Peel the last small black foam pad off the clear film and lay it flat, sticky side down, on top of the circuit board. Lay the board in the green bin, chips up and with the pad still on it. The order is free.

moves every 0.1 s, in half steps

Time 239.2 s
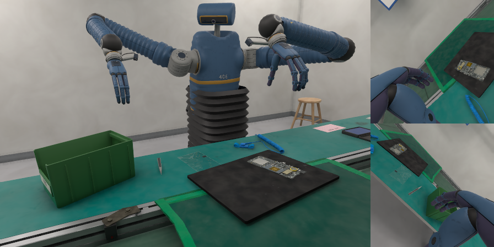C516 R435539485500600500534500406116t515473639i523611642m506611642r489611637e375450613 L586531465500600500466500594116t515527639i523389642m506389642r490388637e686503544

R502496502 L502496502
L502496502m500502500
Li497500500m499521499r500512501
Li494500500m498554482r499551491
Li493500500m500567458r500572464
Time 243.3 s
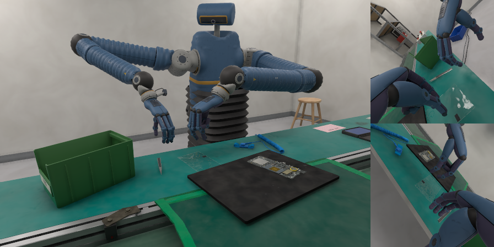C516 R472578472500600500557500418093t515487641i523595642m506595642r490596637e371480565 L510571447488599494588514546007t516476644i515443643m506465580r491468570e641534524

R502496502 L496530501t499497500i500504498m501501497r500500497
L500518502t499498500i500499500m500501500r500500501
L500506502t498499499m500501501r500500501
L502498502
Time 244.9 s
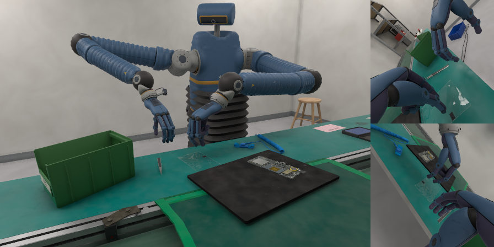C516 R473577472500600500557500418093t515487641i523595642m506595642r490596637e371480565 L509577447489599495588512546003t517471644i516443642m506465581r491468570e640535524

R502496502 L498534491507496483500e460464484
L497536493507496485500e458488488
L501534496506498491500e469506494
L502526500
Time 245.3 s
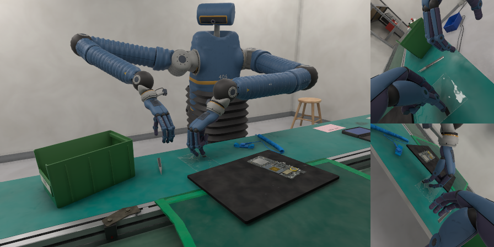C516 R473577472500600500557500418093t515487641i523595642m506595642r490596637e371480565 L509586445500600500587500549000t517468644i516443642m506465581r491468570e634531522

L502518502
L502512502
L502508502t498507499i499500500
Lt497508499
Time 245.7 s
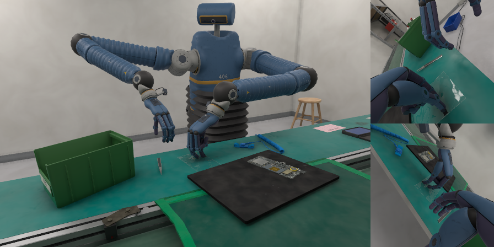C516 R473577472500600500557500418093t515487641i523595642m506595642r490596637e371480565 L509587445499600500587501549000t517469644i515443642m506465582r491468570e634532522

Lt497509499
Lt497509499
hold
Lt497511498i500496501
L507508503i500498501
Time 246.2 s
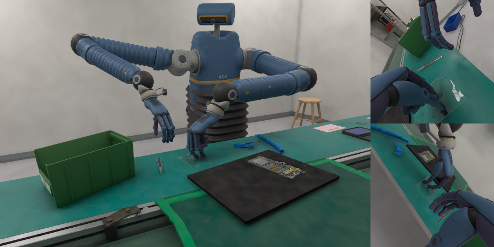C516 R473577472500600500557500418093t515487641i523595642m506595642r490596637e370480565 L509587445499600500587501549001t516471644i515444641m506466582r491468570e634532522

L509508506t496515498i499494501
Lt496516498i499493501
L507508503t496518498m499500501
Lt497517498i500494502
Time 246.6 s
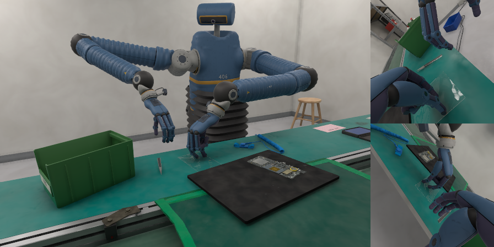C516 R473577472500600500557500418093t515487641i523595642m506595642r490596637e370480565 L509587446499600500587501549005t515473644i515441641m506466582r491468570e634532522

Lt497517498
Lt497516498i499496502
Lt498514497
L504504503t499508498i499498501
L504498503t501494499i500505498m501499498r500500499
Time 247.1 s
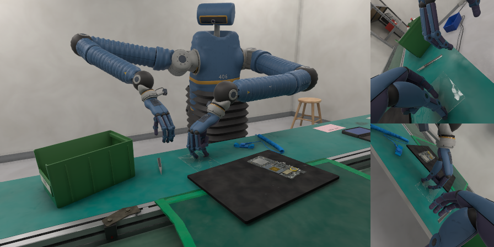C516 R473577472500600500557500418093t515487641i523595642m506595642r490596637e370480565 L509587446499600500587501549014t514481644i515439642m505466583r491468570e635532522

L502494502t502486500i501512496m501500497r500500496
L500488502t502482499i502516494m501500497
L496486501t500503500i500496502m501500500r500500502
L494488499i499490504m500500501
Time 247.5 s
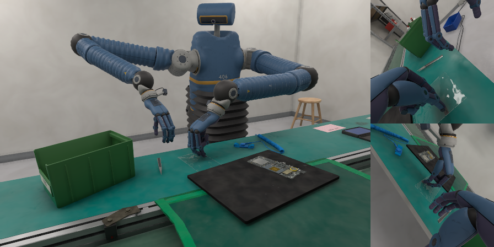C516 R473577472500600500557500418093t515487641i523595642m506595642r490596637e371480565 L509586446500600500587500549000t517468644i517450639m506465580r491469567e634531522

L494494499t498509500m500501500
L496498499m500500499
L500500500
hold
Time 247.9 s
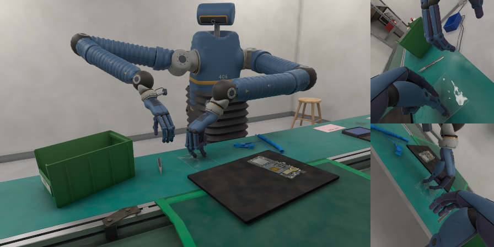C516 R473577472500600500557500418093t515487641i523595642m506595642r490596637e371480565 L508586445500600500587500549008t516476644i515440642m506466581r491468571e633532522

L502496502
hold
L500496502
L498498500m500499500
L494498499t499502499
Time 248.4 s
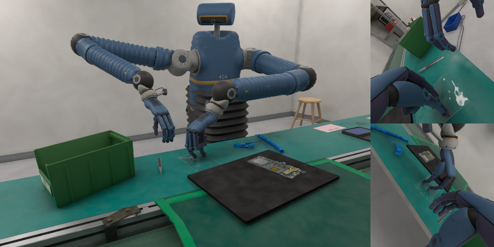C516 R473577472500600500557500418093t515487641i523595642m506595642r490596637e370480565 L508586444500600500587500549008t516476644i515440642m506466581r491468571e632532522

L494500499
L496504501
L498506502
L500506502
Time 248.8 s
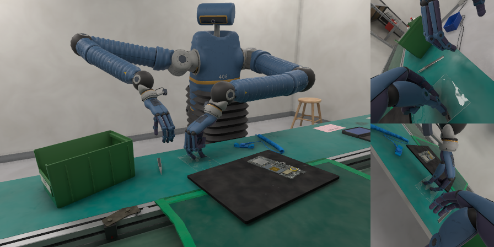C516 R473577472500600500557500418093t515487641i523595642m506595642r490596637e370480565 L507587444500600500587500549008t516475644i515440642m506465581r491468571e631532522

L500506502t499504499
L500508502m500500501
Lt498505498i499499500
hold
Lt498505498
hold
Lt498506498m499500500
L504510503i499498501
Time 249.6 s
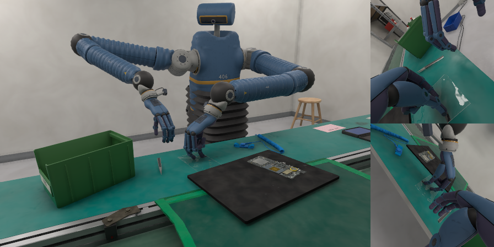C516 R473577472500600500557500418093t515487641i523595642m506595642r490596637e370480565 L507587444500600500587500549008t515476644i515441641m506465582r491468571e631533522

L504512503t498507498
L504516503
L504518503i500497502
L504518503t498507498
Lt498508498
hold
Lt498508498i500496502
hold
L504514503t498508498
L502510502t497509498i499495502
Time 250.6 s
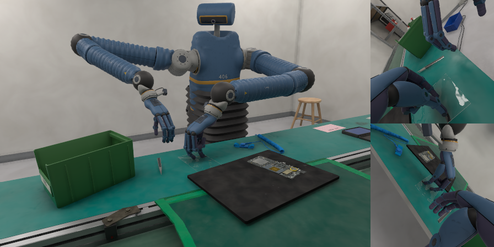C516 R473577472500600500557500418093t515487641i523595642m506595642r490596637e370481565 L507587444499600500587501549008t516476644i516441642m505466582r491468571e631533522

L500506502
L500504502
L498504500i499495502
L496504497i499495502e482498497
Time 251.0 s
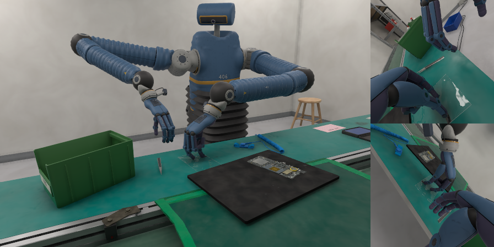C516 R473577472500600500557500418093t515487641i523595642m506595642r490596637e370480565 L506587444499600500587500549011t515479644i515440642m505466582r491468571e630533521

L494504497i499495502
L494504497
L496506499t498504498
Li499495501
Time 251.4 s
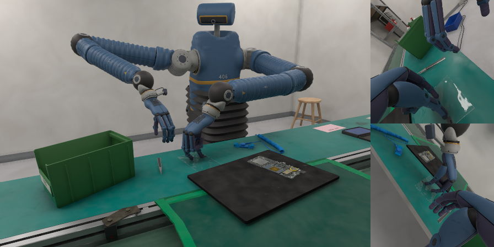C516 R473577472500600500557500418093t515487641i523595642m506595642r490596637e371480565 L505587443500600500587500549013t514480644i515440643m505466582r491468571e628532521

Lt499503498
Lt499503498m499499501
L500504502t499502498
L502500502
L502496502t499502498
L506490503497500504500
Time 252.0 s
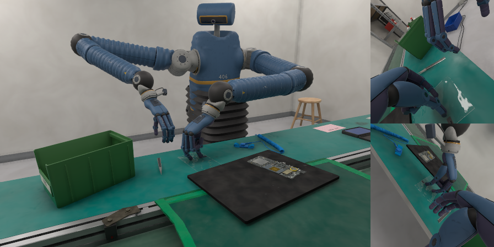C516 R473577472500600500557500418093t515487641i523595642m506595642r490596637e370480565 L505587443499600500587501549011t514476644i515436643m505465583r491468571e629532521

L512482502495500507500
L528482503494500509500t500504498i501503499
L540484504494500511500t500503499i501504499
L544494503494500509500t501503499i501504499
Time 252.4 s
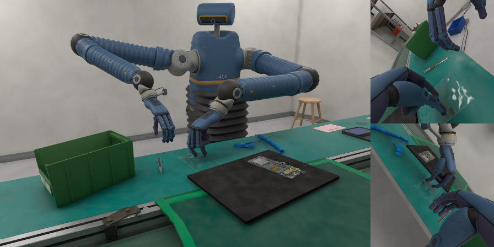C516 R473577472500600500557500418093t515487641i523595642m506595642r490596637e370480565 L511584443493600495587509549008t515474644i516437643m504465583r491468571e637533523

L540500502497500506500
L526506501
L514508503500500502500
L506506503
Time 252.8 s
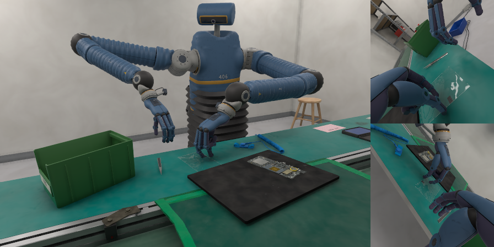C516 R473577472500600500557500418093t515487641i523595642m506595642r490596637e370480565 L515586443491599495587511548007t516474644i517438643m504465583r491468571e642536525

L502504500t499504500
L496502499
L494500499
L492498498t498502500e481496494
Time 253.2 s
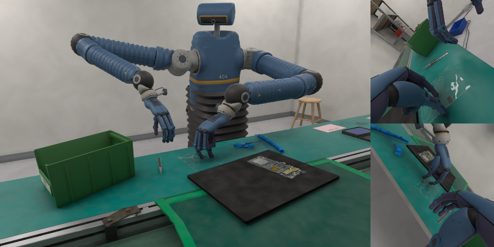C516 R473577472500600500557500418093t515487641i523595642m506595642r490596637e371480565 L514587442491599495587511548011t515478644i517438643m504465583r491468571e642537525

L491498496
L491498496
L493500497
L491498496t500498500
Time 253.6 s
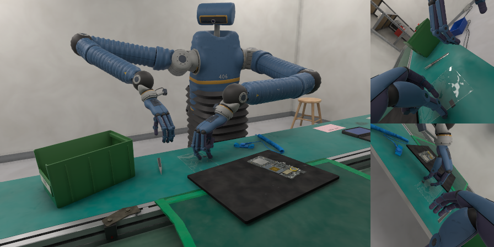C516 R473577472500600500557500418093t515487641i523595642m506595642r490596637e370480565 L513587441491599495587511549013t514480644i517438643m504465583r491468571e639536524

L489498496t500497500
L490498498
L492498498t500497500
L496498499
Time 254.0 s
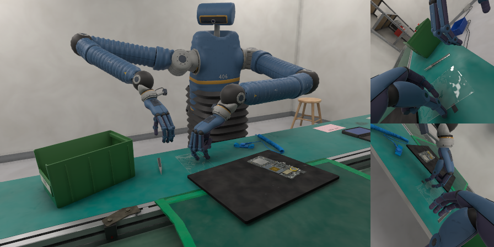C516 R473577472500600500557500418093t515487641i523595642m506595642r490596637e370480565 L511587440491599495587511548012t514479644i517438643m504465583r491468571e637536524

Lt500497500
hold
hold
L496498501
L494498501
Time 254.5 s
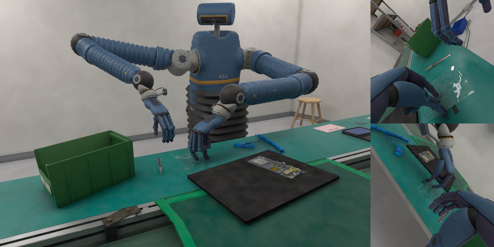C516 R473577472500600500557500418093t515487641i523595642m506595642r490596637e370480565 L510587440491599495587511548011t514478644i517438643m504465583r491468571e636536523

L496496501t501497500
L498494502
L501486506
L504480511t500497500i500502499
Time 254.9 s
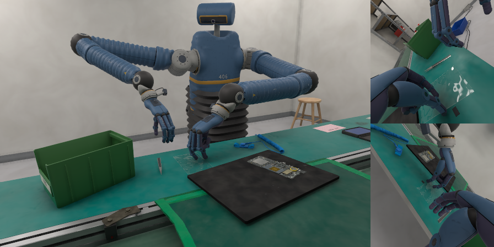C516 R473577472500600500557500418093t515487641i523595642m506595642r490596637e370480565 L509586440491599495587511549008t515475644i517438643m504465583r491468571e636536523

L509478516t499496500i499505500
L514482523
L513488527500500498500i500505500
L509494526503500496500t500497500i500503498m500500499r500500499
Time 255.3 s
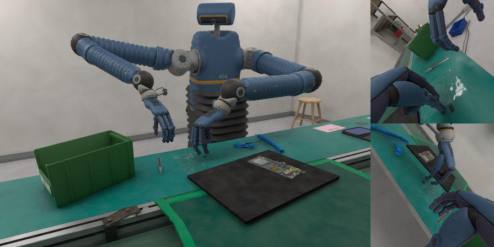C516 R473577472500600500557500418093t515487641i523595642m506595642r490596637e370480565 L512583444492599495587510548003t515472644i516443643m504465583r491468571e640534524

L506500524t500495500i501504498m500500498r500500497
L507506518t499500500i500501500m500500501r500501500
L504510511t500498500i500503500m500500499r500500499
L503508507m500500498r500499498e494504499
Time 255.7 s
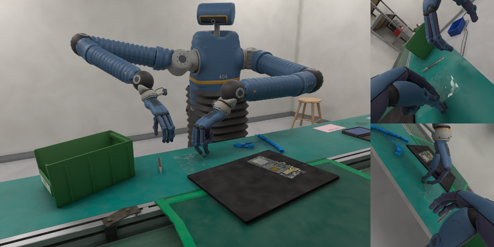C516 R473577472500600500557500418093t515487641i523595642m506595642r490596637e370480565 L512585447492600496587509549001t515470645i517445642m505465582r491469569e642535525

L501506504i500503499m500500498r500499497
L500502502t499502500i499499501m500500501r500500502
Li500499501m499500502
hold
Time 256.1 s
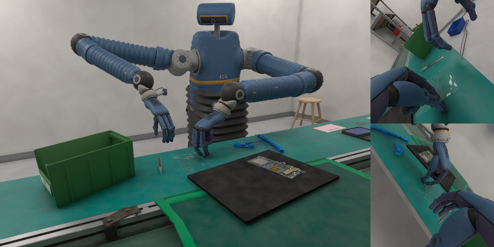C516 R473577472500600500557500418093t515487641i523595642m506595642r490596637e370480565 L512586447492600496587509549002t515471645i517445642m504465582r491468570e642535525

L502496502m499500501
hold
Lm499500500
L500498502
Li501500500
L500500502
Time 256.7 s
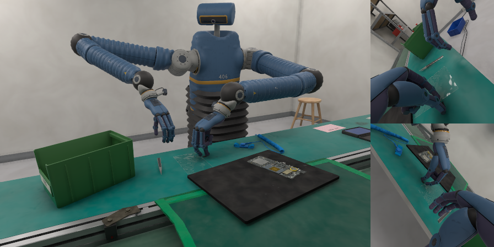C516 R473577472500600500557500418093t515487641i523595642m506595642r490596637e370480565 L512587447492600496587509549002t515472645i518445643m503465582r491468570e642535525

Lm499500500
L504498503
L504498503
L504500503
